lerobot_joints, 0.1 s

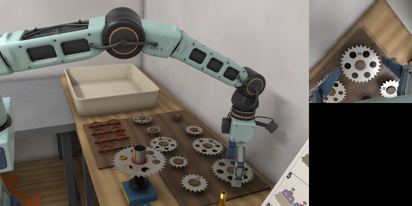R joints 19 71 13 47 -13 63 20, 688 -161 33, 0 1 -100, -49 -87 -1, 133. Torso joints 435. Base. Camera 171 -753 574, 36 84 -41, 93 -38 3
{"j1.pos": 18.9, "j2.pos": 71.5, "j3.pos": 12.7, "j4.pos": 46.7, "j5.pos": -13.0, "j6.pos": 62.7, "j7.pos": 20.5, "grip.pos": 96, "t1.pos": 435.2, "forward.pos": 0.0, "left.pos": 0.0, "turn_left.pos": 0.0}

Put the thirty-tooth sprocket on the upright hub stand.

{"j1.pos": 18.9, "j2.pos": 71.2, "j3.pos": 12.6, "j4.pos": 47.2, "j5.pos": -12.9, "j6.pos": 62.5, "j7.pos": 20.6, "grip.pos": 96, "t1.pos": 435.2, "forward.pos": 0.0, "left.pos": -0.2, "turn_left.pos": 0.0}
